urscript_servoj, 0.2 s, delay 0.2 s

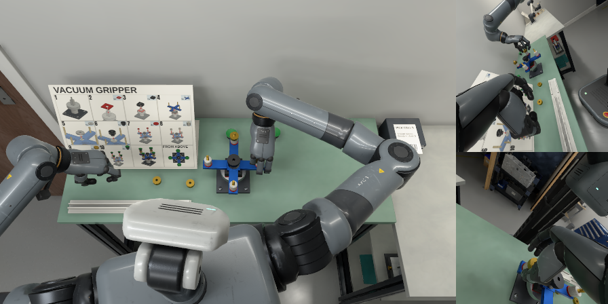R joints 36 76 -42 118 114 -101 -109, 388 -272 150, 0 0 -100, -93 38 0, 39, tips 17 19 124, 26 75 124, 6 75 125, -13 40 66. L joints 15 76 -15 133 102 -69 -37, 418 183 208, -1 0 -100, -9 100 0, 13, tips 17 -26 108, 26 -67 109, 6 -44 75, -13 -41 66. Torso joints 748. Camera -40 -46 1141, 43 -12 -89, -26 -97 0
servoj([0.6303, 1.3269, -0.7301, 2.0533, 1.9846, -1.7608, -1.9003]) # right
rq_move(150) # right
set_thumb([0.017, 0.019, 0.124]) # right
set_index([0.026, 0.075, 0.124]) # right
set_middle([0.006, 0.075, 0.125]) # right
set_ring([-0.013, 0.040, 0.066]) # right
servoj([0.2619, 1.3215, -0.2556, 2.3278, 1.7831, -1.2061, -0.6388]) # left
rq_move(221) # left
set_thumb([0.017, -0.026, 0.108]) # left
set_index([0.026, -0.067, 0.109]) # left
set_middle([0.006, -0.044, 0.075]) # left
set_ring([-0.013, -0.041, 0.066]) # left
set_torso([0.748])

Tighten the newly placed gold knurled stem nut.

servoj([0.6667, 1.2746, -0.7552, 2.0447, 1.9474, -1.8148, -1.9398]) # right
set_index([0.026, 0.075, 0.125]) # right
servoj([0.2603, 1.3214, -0.2559, 2.3268, 1.7831, -1.2057, -0.6408]) # left
set_middle([0.006, -0.043, 0.074]) # left
